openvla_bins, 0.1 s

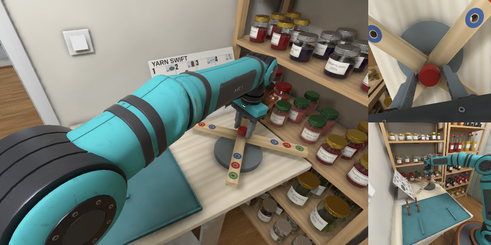R 206 24 721, -1 78 62, -49 -55 68, 47. Base. Camera 596, 1 -78 -63

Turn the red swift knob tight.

128 128 128 128 95 102 109 128 128 128
